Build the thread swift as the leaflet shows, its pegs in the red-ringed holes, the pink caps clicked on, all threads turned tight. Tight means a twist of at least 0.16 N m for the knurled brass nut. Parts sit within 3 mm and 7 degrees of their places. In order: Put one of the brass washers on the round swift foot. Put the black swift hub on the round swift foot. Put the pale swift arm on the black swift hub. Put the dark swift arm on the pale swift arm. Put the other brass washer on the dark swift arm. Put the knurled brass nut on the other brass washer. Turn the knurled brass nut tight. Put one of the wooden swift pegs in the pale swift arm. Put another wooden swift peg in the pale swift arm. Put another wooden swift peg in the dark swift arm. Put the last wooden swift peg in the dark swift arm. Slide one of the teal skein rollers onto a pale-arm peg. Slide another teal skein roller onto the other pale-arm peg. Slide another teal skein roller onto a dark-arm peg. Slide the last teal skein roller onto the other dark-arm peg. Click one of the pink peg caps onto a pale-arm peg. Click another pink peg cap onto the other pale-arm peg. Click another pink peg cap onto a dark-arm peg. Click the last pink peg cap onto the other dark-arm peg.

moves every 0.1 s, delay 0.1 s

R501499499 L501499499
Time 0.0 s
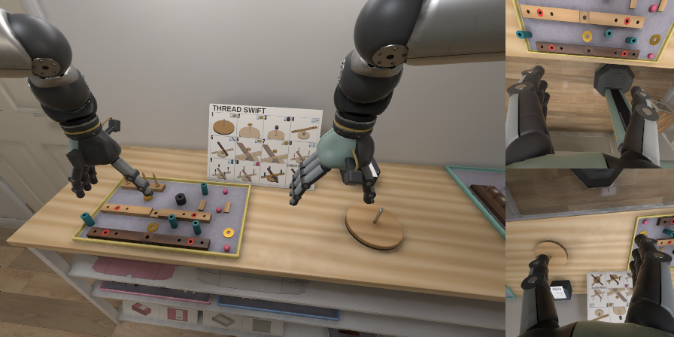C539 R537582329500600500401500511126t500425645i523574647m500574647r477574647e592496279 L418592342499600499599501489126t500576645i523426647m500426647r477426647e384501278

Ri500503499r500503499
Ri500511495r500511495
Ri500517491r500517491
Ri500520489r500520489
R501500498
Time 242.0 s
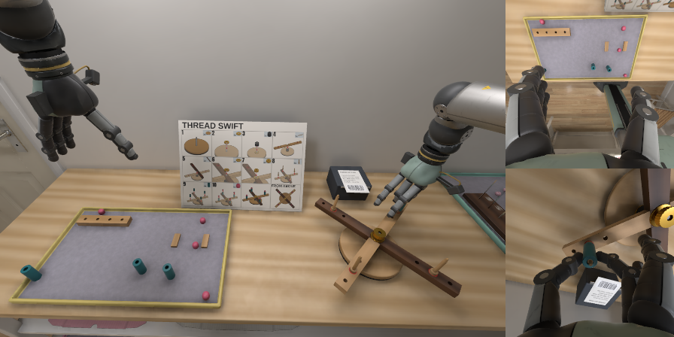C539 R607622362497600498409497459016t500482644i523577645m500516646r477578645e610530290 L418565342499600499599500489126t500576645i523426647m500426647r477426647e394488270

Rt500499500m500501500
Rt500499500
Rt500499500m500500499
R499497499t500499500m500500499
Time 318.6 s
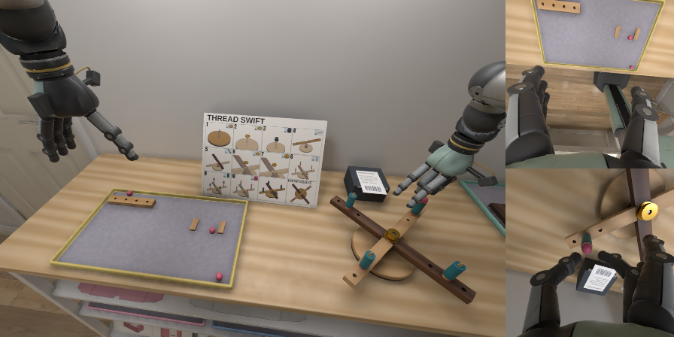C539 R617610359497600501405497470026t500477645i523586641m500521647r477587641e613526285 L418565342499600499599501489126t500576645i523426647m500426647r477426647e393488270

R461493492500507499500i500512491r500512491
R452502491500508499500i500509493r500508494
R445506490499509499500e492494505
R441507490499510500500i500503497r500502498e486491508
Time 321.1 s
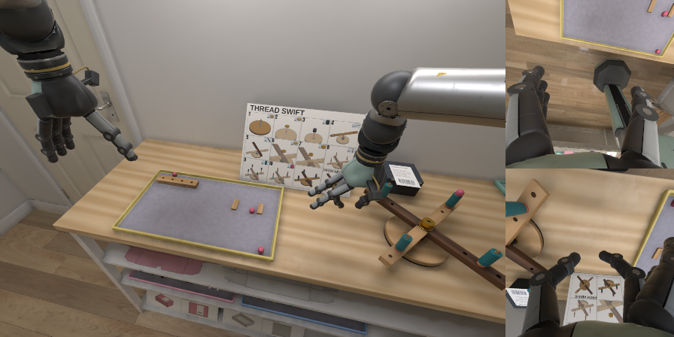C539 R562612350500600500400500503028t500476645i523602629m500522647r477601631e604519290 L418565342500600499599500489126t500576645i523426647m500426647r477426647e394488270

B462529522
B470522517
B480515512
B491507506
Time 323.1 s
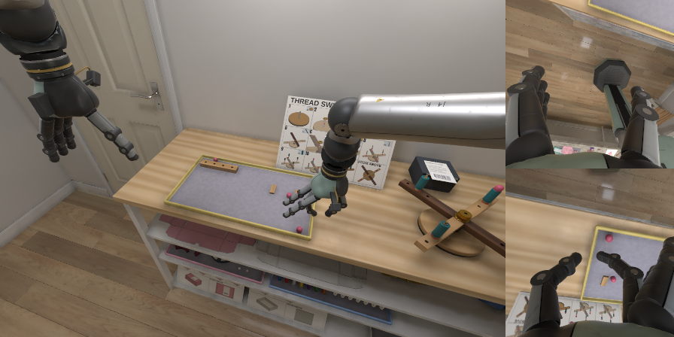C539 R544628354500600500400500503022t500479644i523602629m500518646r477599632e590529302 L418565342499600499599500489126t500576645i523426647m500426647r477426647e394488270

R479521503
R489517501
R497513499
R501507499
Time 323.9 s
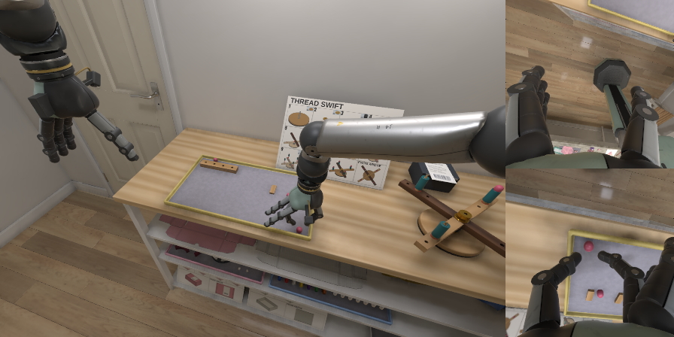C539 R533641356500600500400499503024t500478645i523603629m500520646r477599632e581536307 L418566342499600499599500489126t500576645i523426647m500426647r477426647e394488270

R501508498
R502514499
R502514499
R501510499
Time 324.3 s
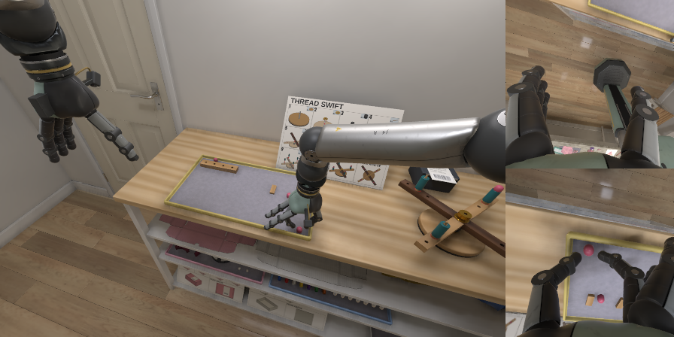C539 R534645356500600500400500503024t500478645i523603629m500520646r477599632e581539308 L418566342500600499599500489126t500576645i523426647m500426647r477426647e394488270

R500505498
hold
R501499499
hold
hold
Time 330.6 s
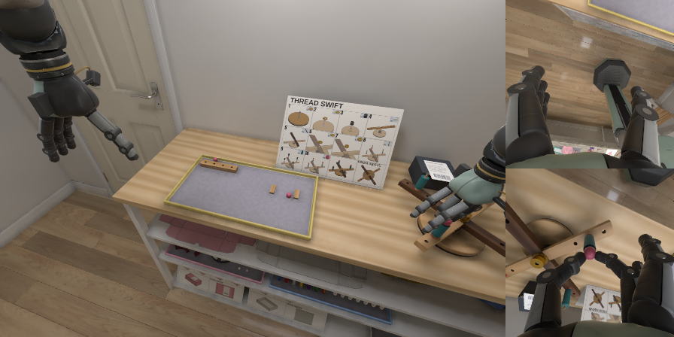C539 R623615341498600502401498485011t500485645i523578645m500514646r477577646e627524267 L418565342499600499599501489126t500576645i523426647m500426647r477426647e394488270

hold
R499503499t500512495m500480491r500501499
R499507499t500517492m500473486
R499508498t500518492m500472485
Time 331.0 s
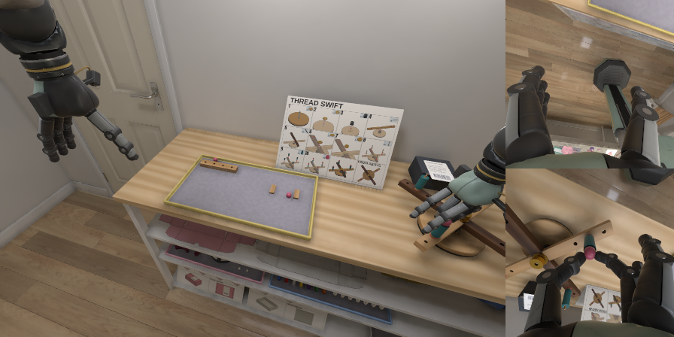C539 R623617341498600502401498485011t500486645i523578645m500514646r477578645e627525267 L418565342499600499599501489126t500576645i523426647m500426647r477426647e394488270

R498507499m500472485
R498508498
R499510498e501509505
R501509498e502509503
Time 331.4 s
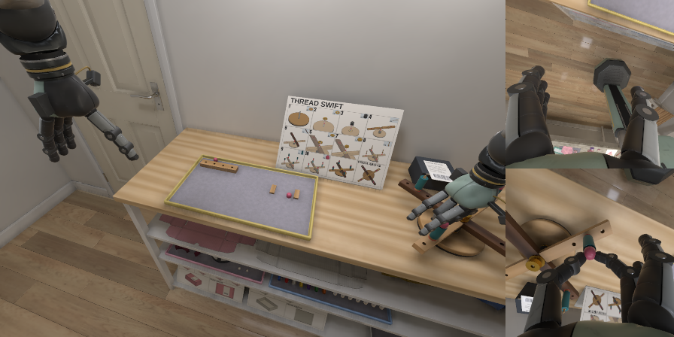C539 R622619341498600503401498485010t500486644i523578645m500514646r477578645e628526268 L418565342500600499599500489126t500576645i523426647m500426647r477426647e394488271

R502507498
R503502498
R503497498
R502493499
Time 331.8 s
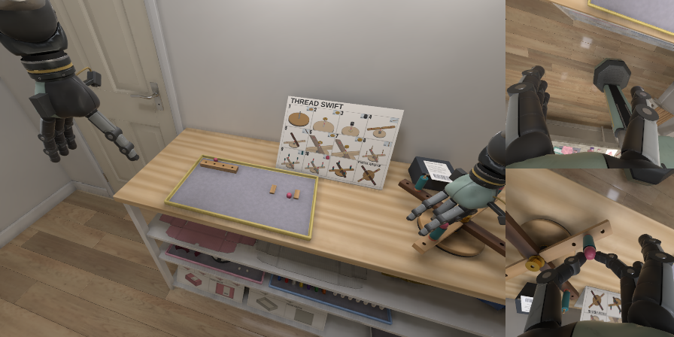C539 R623619341498600503401498485010t500486644i523578645m500514646r477578645e629528267 L418566342500600499599500489126t500576645i523426647m500426647r477426647e394488271

R501489499
R500488499
R500490498
R499494498
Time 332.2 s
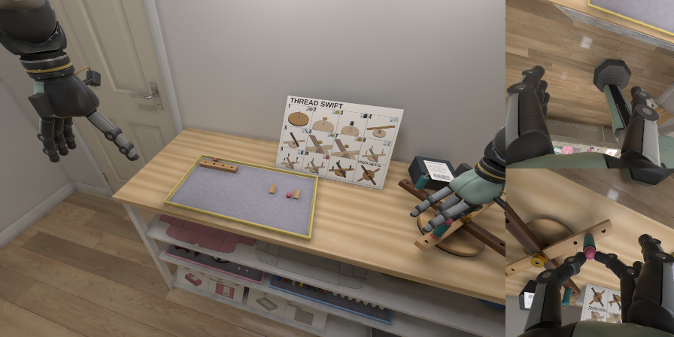C539 R623615341498600503401498485010t500486644i523578645m500513646r477578645e628526267 L418565342499600499599501489126t500576645i523426647m500426647r477426647e393488270

R499497499
hold
hold
R500503499
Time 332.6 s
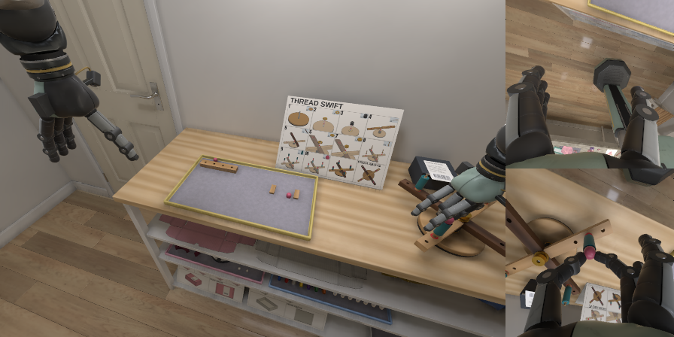C539 R623614341498600502401498485010t500486644i523578645m500513646r477578645e628526266 L418565342499600499599501489126t500576645i523426647m500426647r477426647e393488270

R500506498
R499505498
R499501499
hold
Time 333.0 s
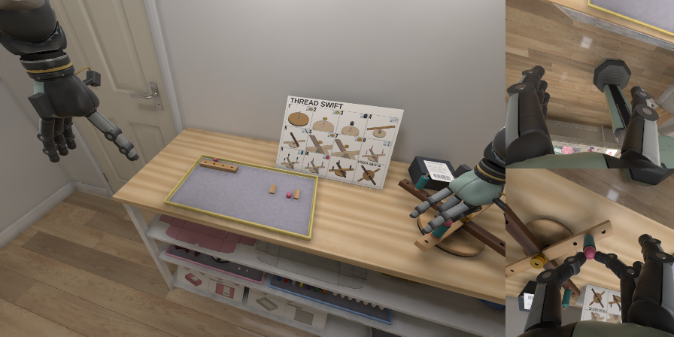C539 R623616341498600502401498485010t500486644i523578645m500513646r477578645e628527267 L418565342499600499599501489126t500576645i523426647m500426647r477426647e393488270

hold
R499500499t500513494m500479490r500499500
R500501499t500505498m500492497r500499500
Rt500499500m500501500r500501500
Rr500501500
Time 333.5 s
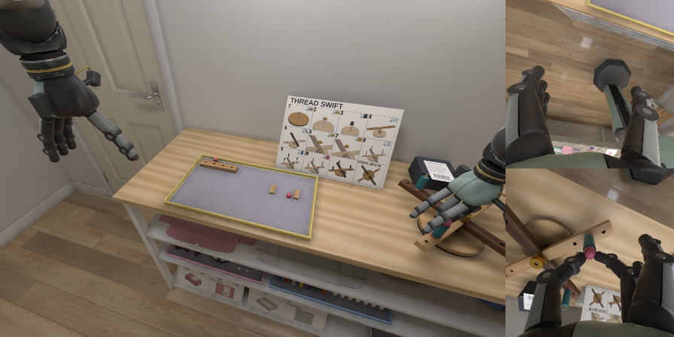C539 R623616341498600502401498485011t500486645i523578645m500514646r477577645e628527267 L418565342499600499599501489126t500576645i523426647m500426647r477426647e393488270

Rt500499500
R499497499t500499500m500500499
R498488499t500497500m500502500
R495478499500498500500t500492500i500508496m500506500r500508496
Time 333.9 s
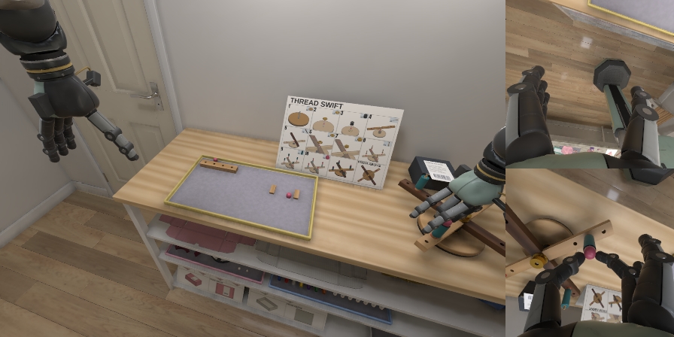C539 R623615341498600502401498485015t500484645i523578645m500516646r477579645e628527267 L418565342499600499599501489126t500576645i523426647m500426647r477426647e393488270

R486477501500493500500i500514492r500515491
R476481504500487499500i500514492r500517490
R466491507500482499500i500513491r500515490
R459500509500478499500t500499500i500511492r500511492
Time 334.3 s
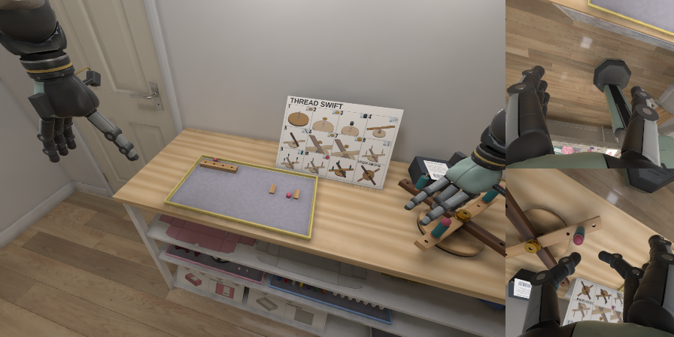C539 R615607343498600502404499471027t500477645i523591638m500521646r477593637e626523268 L418565342499600499599501489126t500576645i523426647m500426647r477426647e393488270

R451505510500474499500i500509493
R445506511500471499500r500504496
R443505511500469500500i500504497
R443505511500470500500e470493527
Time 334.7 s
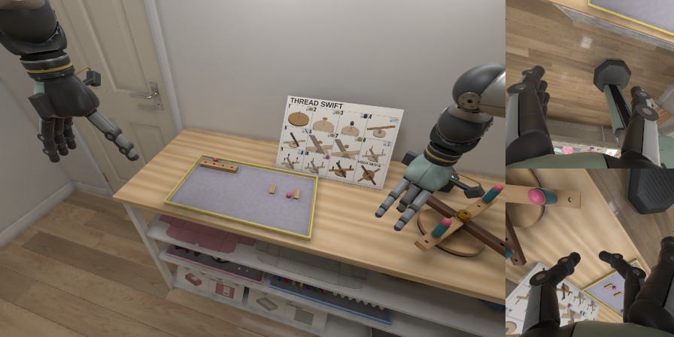C539 R593609348499600501424500435028t500476645i523600631m500522646r477601630e618520276 L418565342499600499599501489126t500576645i523426647m500426647r477426647e394488270

R444505511500471500500
R448505510500472499500
R457504509500476500500r500501500
R466503507500481500500
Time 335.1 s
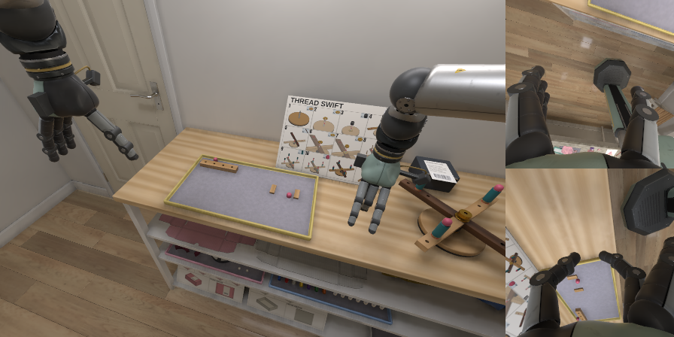C539 R570612353500600500459500409028t500476645i523602629m500522646r477602629e605517287 L418565342499600499599500489126t500576645i523426647m500426647r477426647e394488270

R477502504500487500500
R486501502501492501500
R493500500501496501500
hold
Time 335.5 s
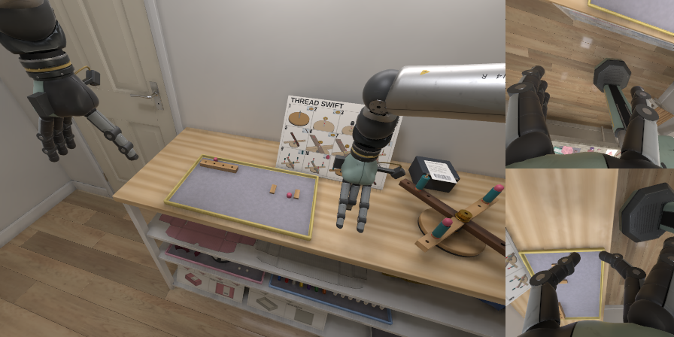C539 R560613355500600500476500403028t500476645i523602629m500522646r477603629e598517292 L418565342499600499599500489126t500576645i523426647m500426647r477426647e394488270

hold
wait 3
R502499499
hold
hold
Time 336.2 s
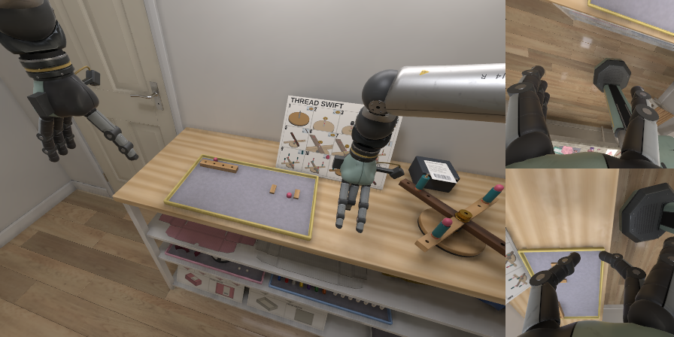C539 R560613355499600500476500403028t500476645i523602629m500522646r477603629e598517293 L418565342499600499599500489126t500576645i523426647m500426647r477426647e394488270

hold
B503500500
B512500500
B523499500
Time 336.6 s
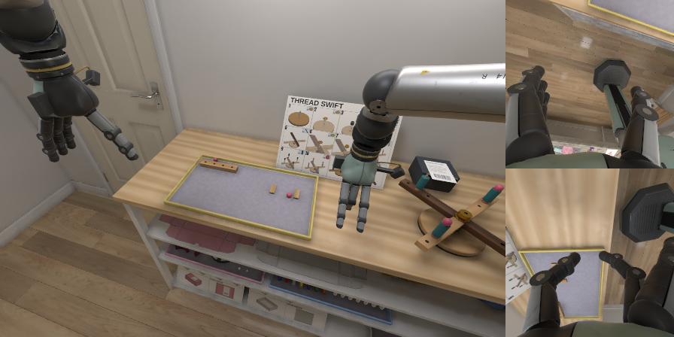C539 R560613355499600501476500403028t500476645i523602629m500522646r477603629e598517293 L418565342499600499599500489126t500576645i523426647m500426647r477426647e394488270

B534498500
R502503503 B542498500
B545498500
B543498500
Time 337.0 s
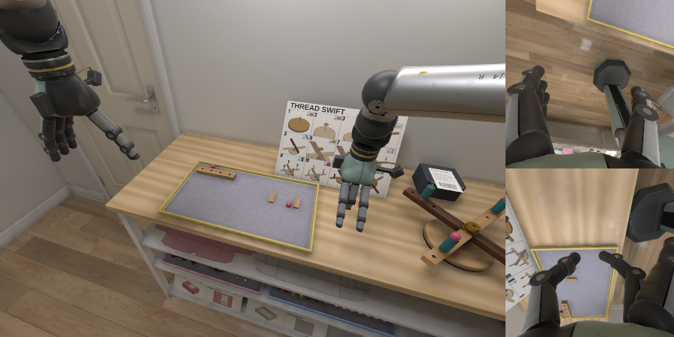C539 R561613356499600501476500403028t500476645i523602629m500522646r477603629e598518294 L418565343499600499599500489126t500576645i523426647m500426647r477426647e394488272

B537498500
B528499500
B517499500
hold
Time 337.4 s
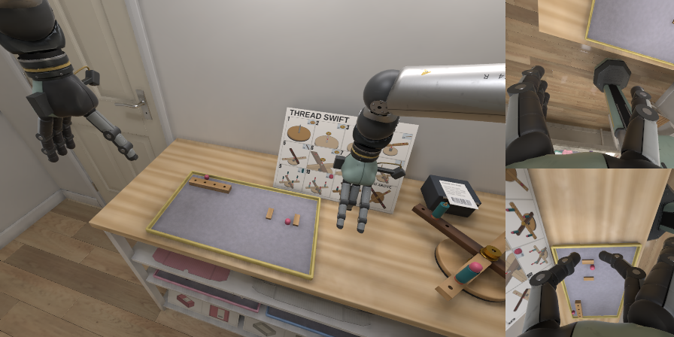C539 R560613354499600500476500403028t500476645i523602629m500522646r477603629e598517291 L418565341499600499599500489126t500576645i523426647m500426647r477426647e393488268

hold
R491505499 B500500500
R480513503
R468522507
